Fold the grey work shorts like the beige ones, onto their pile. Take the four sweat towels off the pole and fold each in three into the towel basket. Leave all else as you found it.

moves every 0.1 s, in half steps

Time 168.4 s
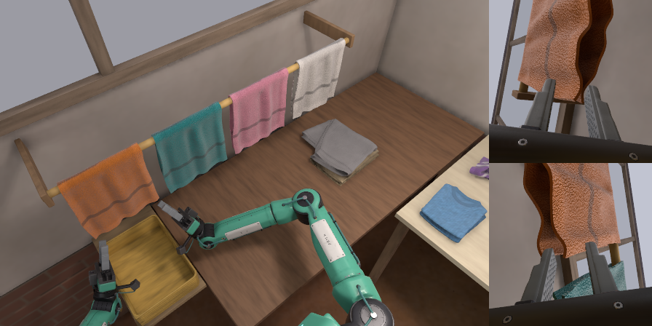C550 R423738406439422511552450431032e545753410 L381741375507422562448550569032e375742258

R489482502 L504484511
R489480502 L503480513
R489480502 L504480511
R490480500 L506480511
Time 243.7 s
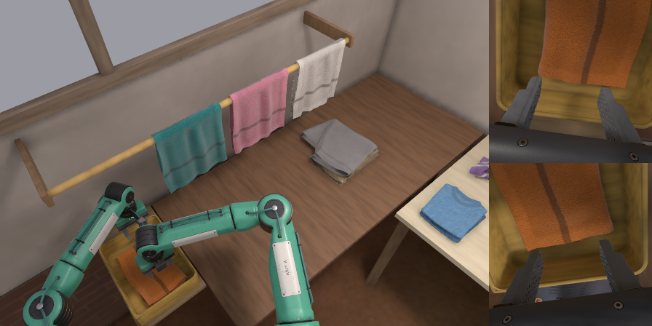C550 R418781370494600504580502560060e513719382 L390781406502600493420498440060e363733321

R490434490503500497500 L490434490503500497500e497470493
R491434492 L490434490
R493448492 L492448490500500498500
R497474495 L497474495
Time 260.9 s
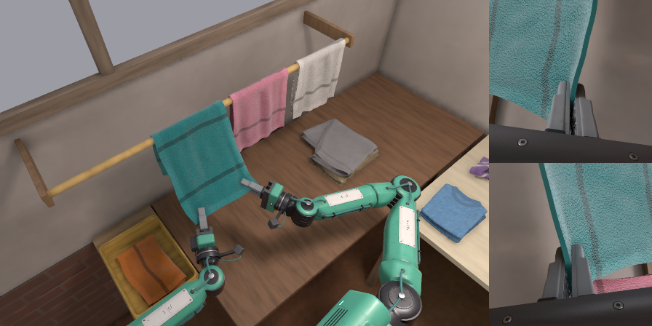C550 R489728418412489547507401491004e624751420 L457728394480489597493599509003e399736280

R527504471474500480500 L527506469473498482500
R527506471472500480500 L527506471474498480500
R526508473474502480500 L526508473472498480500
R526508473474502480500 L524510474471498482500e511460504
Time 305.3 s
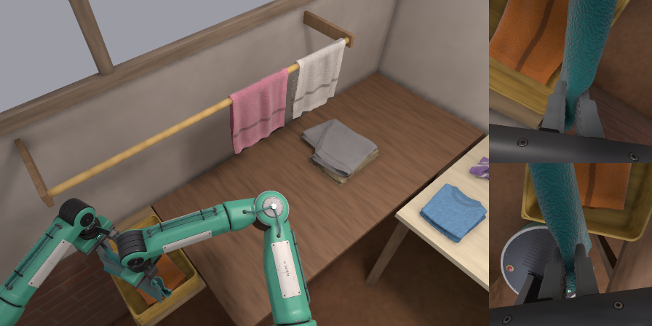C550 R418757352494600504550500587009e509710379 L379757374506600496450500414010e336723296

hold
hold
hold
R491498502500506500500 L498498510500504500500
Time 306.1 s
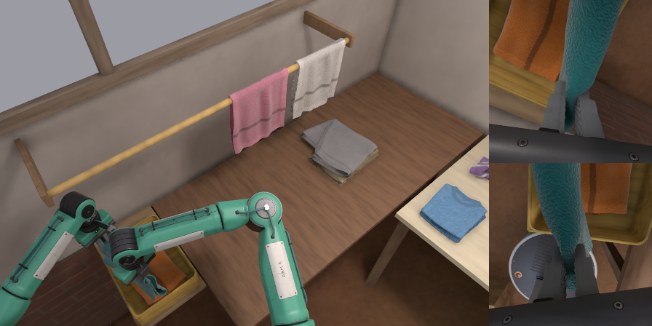C550 R412758354495600504559500581009e504710378 L377757381506600495441500419010e339724301

R463502512500522502500 L489502541502520500500
R467502509502522502500 L491504535502520500500
R470502508502522500500 L492504529500522502500
R474502505500520500500 L493504523502522502500
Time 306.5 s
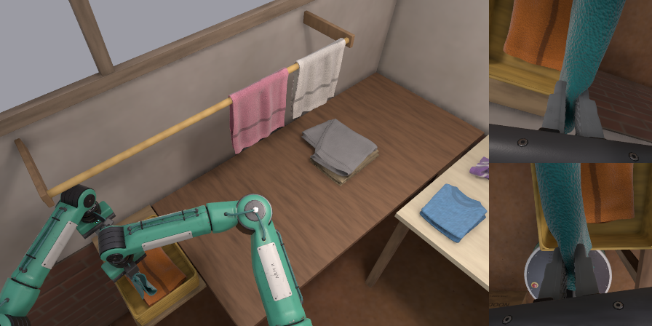C550 R404759356495600505571500571009e497709376 L375759389505600495430500429010e344725306

R479504502500520502500 L492504517502520500500e517500518
R486508497500518502500 L496506511500518500500e512498509
R489510496500516500500 L499508506500514500500e509504508
R491516494500510500500 L498516500502508500500
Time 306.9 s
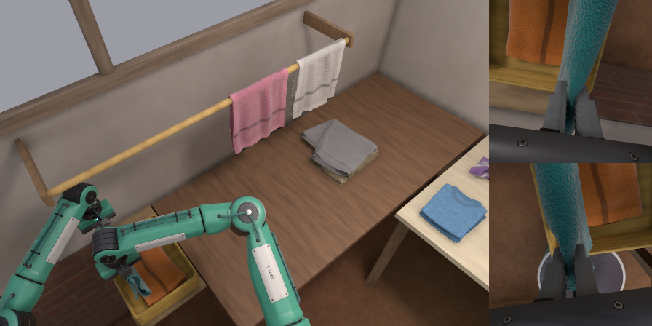C550 R400761357496600505579500561009e493710375 L373760392504600494421500439009e347725308

R493524492 L495526495
R494534491e491514502 L493534492500502500500
R495540493e489514502 L494540491
R497542495 L493542492
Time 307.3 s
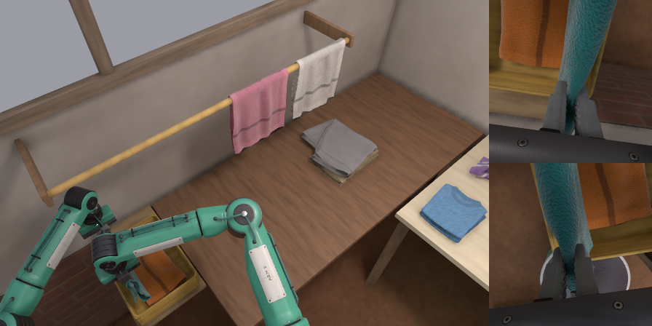C550 R398768355496600506580500560009e491712375 L372768391504600495420500440009e344729306

R499540496 L495540493
R502538498 L501538496
R506534501 L506534501
R511532506500502502500 L511532506498500502500
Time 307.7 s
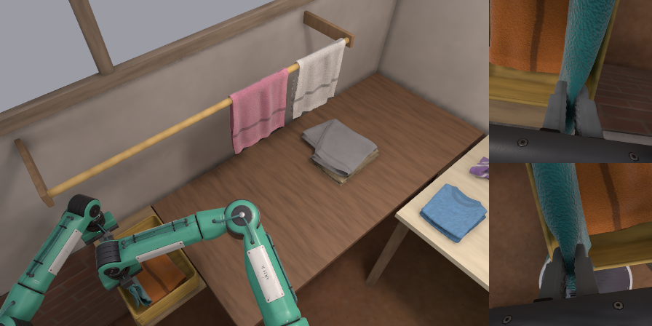C550 R398776355496600506580500560009e490716376 L371776391504600495420500440009e342733306

R516530510 L516530510
R522530513497500503500 L520528510
R522528513 L520528510499502504500e520510521
R520526512497502503500 L522526513e524508523
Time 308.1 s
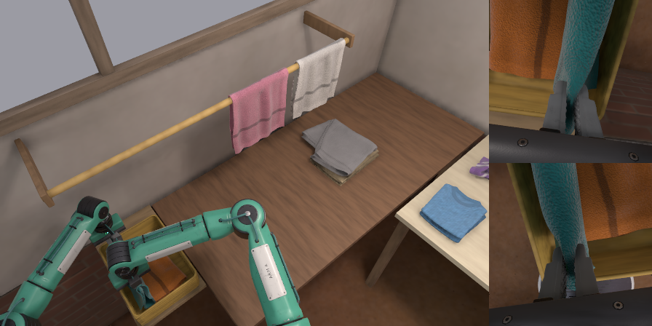C550 R402783358494600504580502561009e495720379 L375783393503600493420498440009e345736309

R520526512 L524524513499500504500e526508524
R521524515497502503500 L522524513497500503500
R524522513497500503500 L521522515497500503500
R525522516497500503500 L523522515497500503500
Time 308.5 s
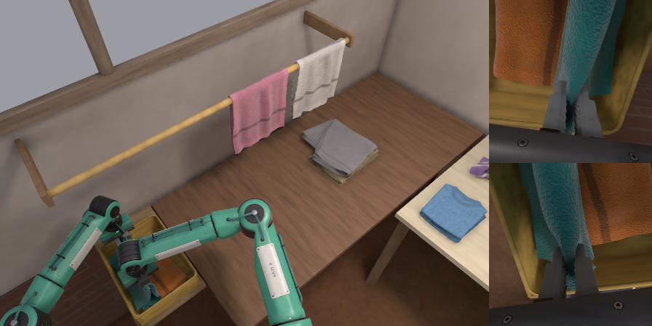C550 R406788361492600502580505560009e500724382 L379788397500600491420495440009e349738313

R523524515497500503500e529514510 L523524515499500504500
R523524515497502505500 L523522515499502506500
R521522515497502505500 L522522513497502505500
R523522515497500505500 L524522513497500505500
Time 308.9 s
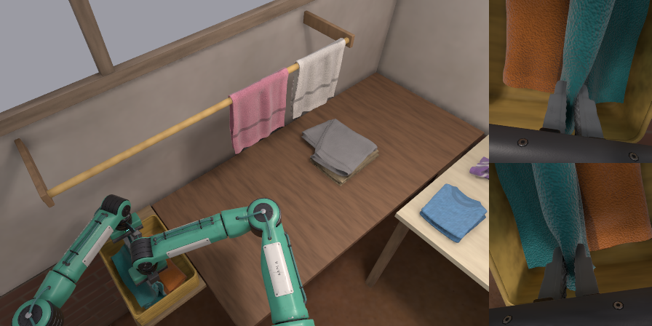C550 R411794365489599500580509560009e507727384 L384794400497599490420491440009e355740318

R523522515497500505500 L521522515497500505500
R521522515 L521520515497500505500
R521522515497500503500 L522522513497500505500
R522522513495500505500 L524522513
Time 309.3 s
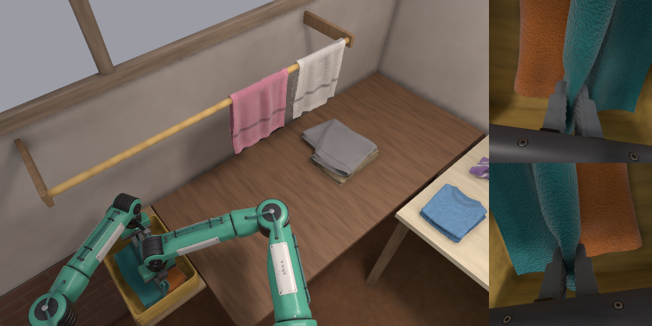C550 R415799368486599498579512560009e514732386 L388799404494599487421487440009e363743322

R521522515 L522522513497500503500
R521524515497502505500 L522522513497500505500
R520524512 L520524512497502505500
R518518510497500503500 L516518510
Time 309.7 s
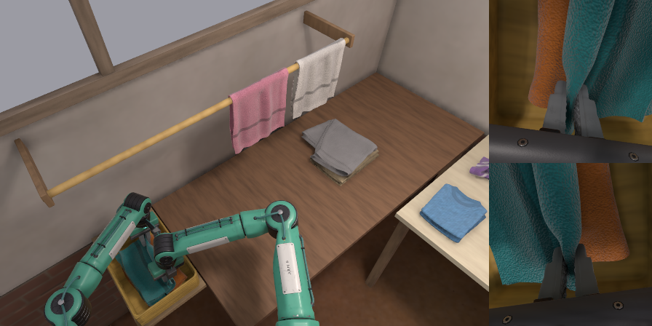C550 R420804371483598496579516559009e520736387 L393804407491598485421484441009e370746326

R511512506 L511512506500500502500
R506506501500500502500 L506504501
L502500498500500502500
hold
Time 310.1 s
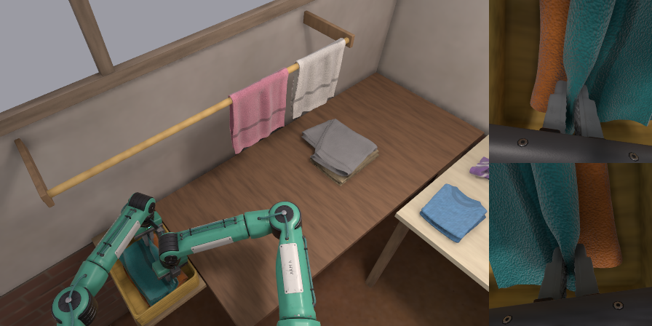C550 R421806373482598495579517559009e523738387 L394806408490598484421483441009e373747328

hold
hold
hold
R497498497 L499498496
L497498495
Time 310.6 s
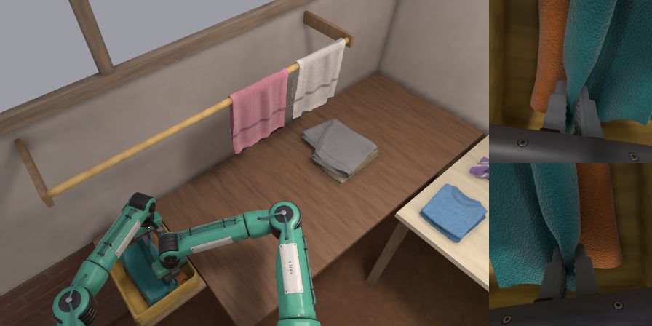C550 R421806372482598495579517559009e522738387 L394806408490598484421482441009e373747328

hold
hold
hold
R498496500500500500521 L498498498500500500521
hold
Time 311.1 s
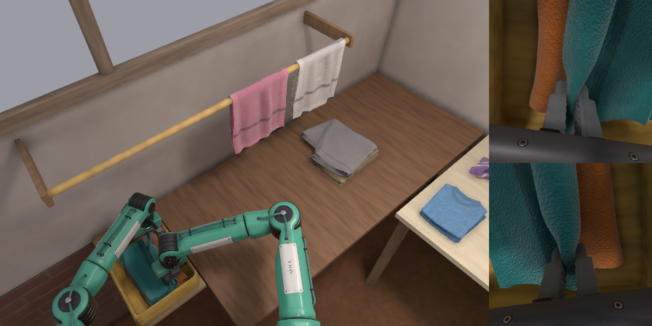C550 R421806373482598496579517560020e522738387 L394806408490598484421483441016e373747327

R498494498 L499496496498500500500
R500494498498500500540 L501496496498500498540
R502494498500500500500 L502494498500500498500
R502496498 L500494498502500498500
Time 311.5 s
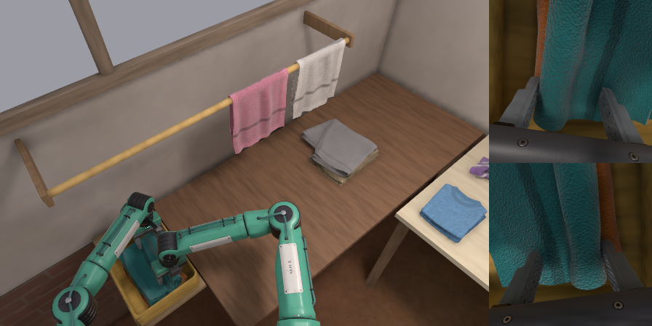C550 R421805373482598495579517559070e522738387 L394806408491598484421483441070e373747328

R500494498502500498500 L500492498502500498500e502494500
R500494498503500497500 L500492498503500497500
R500494498503500497500
R502492498503500497500 L501494496503500497500
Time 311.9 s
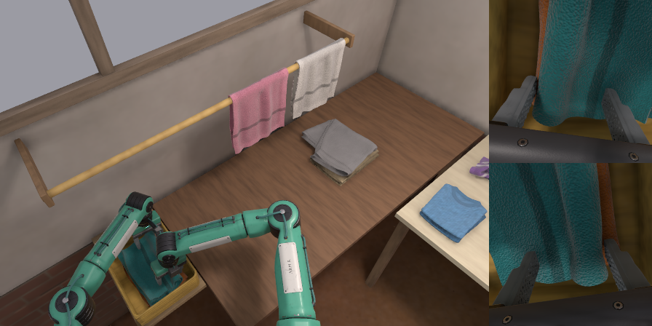C550 R421805373484599497579515560070e521736387 L394805408493599485421485440070e372746327

R500480498503500497500 L501480496503500497500
R499470496503500495500 L499468496503500495500
R497464495506500493500 L497464495505500495500
R497462495506500493500 L497464495506500493500
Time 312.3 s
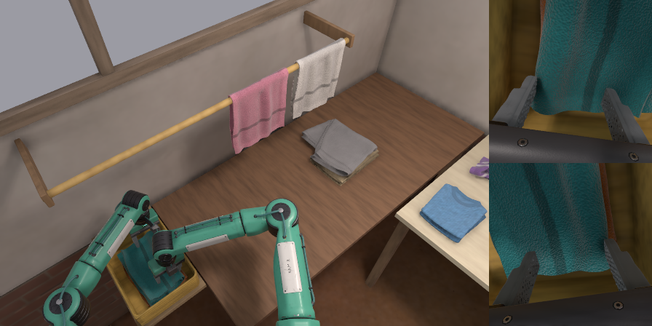C550 R421799373487599499579510560070e519732387 L394800408496599488421490440070e368744326

R497464495504500493500e485472493 L497464495506500493500
R497462497503500495490 L497462495503500495490e493482494
R495454495503500495500 L493454492503500495500
R491444492503500497500 L491442492
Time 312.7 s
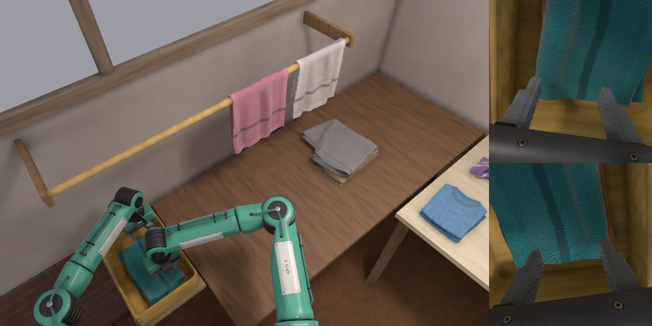C550 R420791372492600502580505560060e516726385 L393791407500600491420495440060e365739323

R490442488503500497500 L490442490503500497500
R490442490503500497500 L490442490
R490440490 L488442489501498496500
R490442490502500498500 L490440490503500497500
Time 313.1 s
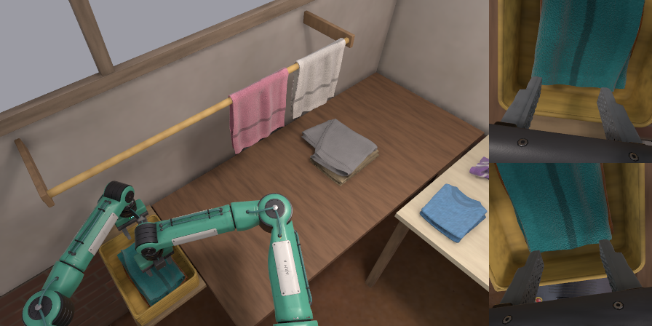C550 R418779370494600504580503560060e513720383 L391779406503600493420498440060e362734321

R490440490503500497500e482466488 L492440490e499470494
R492446490e483468486 L492446490500500498500e501472496
R495464495 L493464494
R498488498
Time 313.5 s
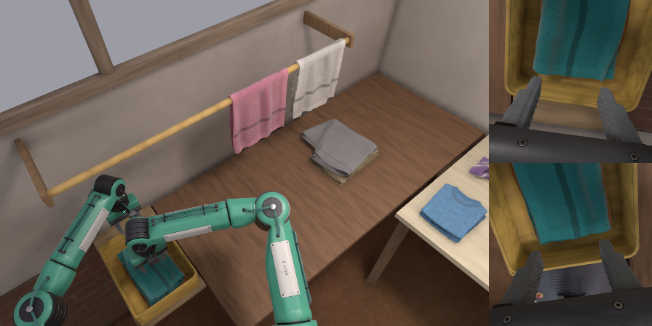C550 R416769369496600505580501560060e511713381 L389769404504600494420500440060e361729320

L502498498500500500500
hold
L501498496
hold
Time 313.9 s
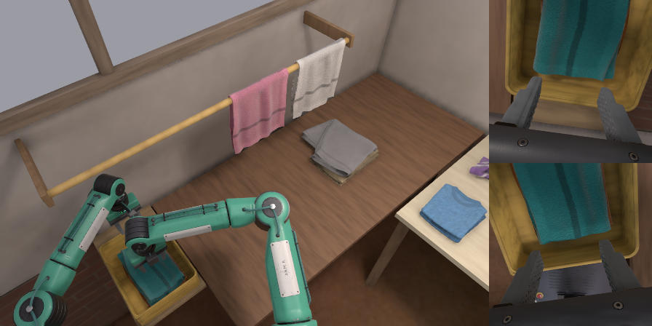C550 R416769369496600505580501560060e510713381 L389769404505600494420500440060e361729319

hold
R513492495502492500500 L503494486502494498500
R527486489504484499495 L506486473502486498495
R540478484504476499500 L509478457502476498500
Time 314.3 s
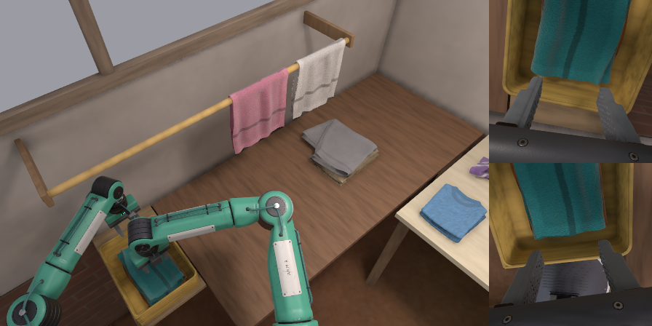C550 R420767368495600506575499566055e513713381 L390767401506600495425501434055e358729317

R549476482504470499493 L513474448501470496493
R553476481504468499500 L514474444501466494500
R551474482504468499497 L514474446501466494497e460488465
R546474487507466497500 L513476448503466497500
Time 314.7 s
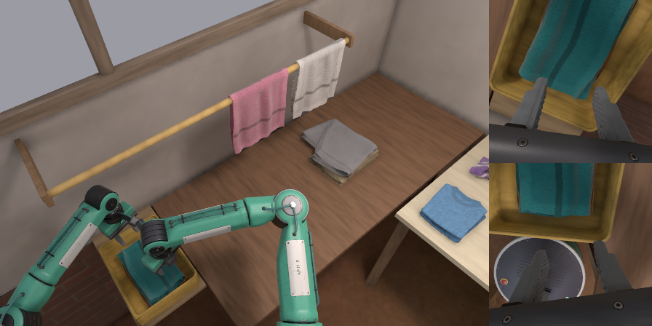C550 R430762365494599508557497582048e523712381 L392762390509600499443505418049e348727310

R541476492507466497496 L513476450501466496496
R533478497504466499500e531498498 L512478453501468494500
R526480503504468499500 L512480455503468495500
R518480510510468502500 L513482458507470495500
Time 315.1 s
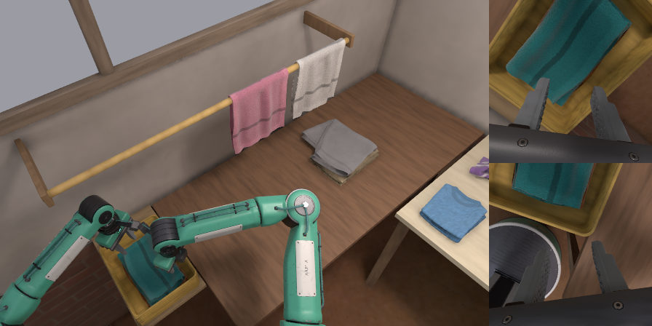C550 R437757365492599511535492593044e530711381 L395758380512599504465508407045e341725303

R514482513514470503497 L513482460511472494497
R513484515515472505500 L513482460514474493500
R511484517517470508500 L513484460516474493500
R511484517517470508500 L513484460516474493500
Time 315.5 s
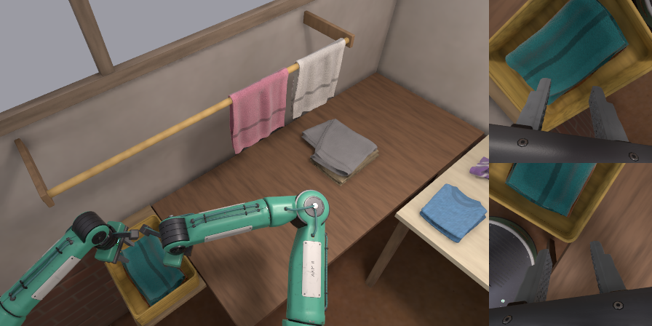C550 R439754369484597519514483598041e536712380 L398755372514597518485520403042e334724294

R509484514515470505497 L515484460514476493497e475492462
R509484514515472505500 L514486462513476495500
R509484514515472507500e533506497 L512486462515474495500
R509486514515470507500 L511484466516474493500
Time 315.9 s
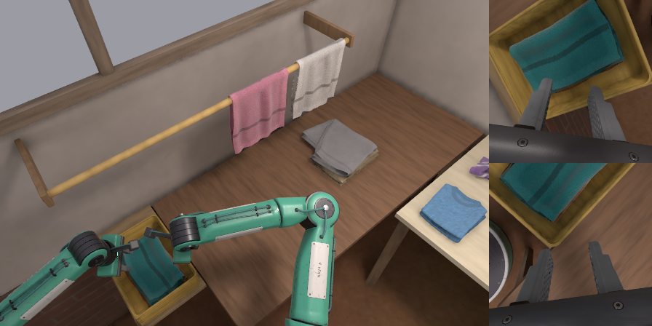C550 R441751372475593525494472596038e543713380 L401752364513594532504531405039e329722286

R509486514515470507496 L511484470516474493496
R507486514515470505500 L508486473513474495500
R507486514515472505500 L507486477513474495500
R508486512517470508500 L506486481516474493500
